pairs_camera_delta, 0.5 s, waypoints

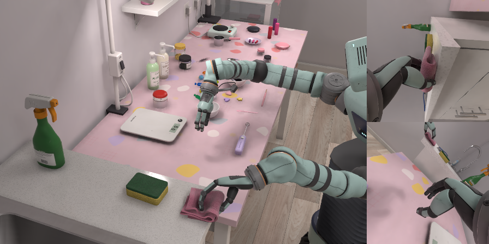R 70 13 1447, -8 91 42, -42 35 -84, 36, tips 13 15 104, 18 64 105, 4 63 106. L 76 220 1027, -45 89 -8, 89 45 -2, 27, tips 13 -32 105, 17 -74 105, 4 -70 109. Camera 917, 1 -83 -56

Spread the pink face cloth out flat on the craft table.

R: position x=+0 y=+1 z=+0 grip=-1 thumb thumb_x=+0 thumb_y=+0 thumb_z=+1 index index_x=+0 index_y=+0 index_z=+1 middle middle_x=+0 middle_y=+0 middle_z=+0 | L: position x=+0 y=+1 z=+1 rotation rx=+0.0 ry=+0.0 rz=-0.1 grip=+6 thumb thumb_x=+0 thumb_y=+0 thumb_z=+0 index index_x=+1 index_y=+1 index_z=+0 middle middle_x=+0 middle_y=-13 middle_z=-1
